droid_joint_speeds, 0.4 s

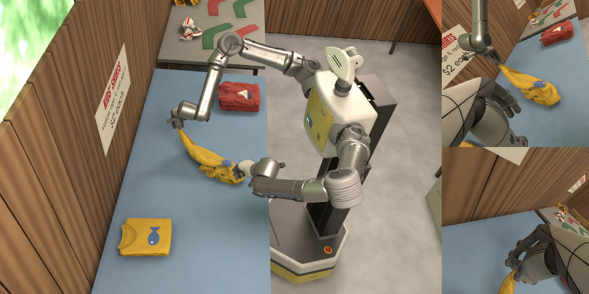R joints 105 42 -126 94 89 -76 149, 704 -277 183, 0 0 -100, 16 -99 0, 0, tips 21 62 128, 29 62 137, 5 45 129, -11 52 132. L joints 111 76 -130 123 -51 14 142, 479 153 253, 1 -4 -100, -40 92 -4, 40, tips 14 -22 134, 25 -79 135, 7 -79 135, -12 -79 131. Torso joints 743. Base. Camera 877 1109 1590, -19 -64 -74, -97 23 4

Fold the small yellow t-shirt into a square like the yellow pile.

[-0.32, 0.02, 0.07, -0.35, -0.29, 0.15, -0.34, 1.00, 0.000, 0.000, 0.000, 0.000, 0.000, 0.000, 0.000, 0.000, 0.000, 0.000, 0.000, 0.000, 0.07, -0.24, -0.11, -0.03, -0.04, -0.17, 0.16, 0.61, 0.000, 0.000, 0.000, 0.000, 0.000, 0.000, 0.000, 0.000, 0.000, 0.000, 0.000, 0.000, -0.001, 0.000, 0.000, 0.000]
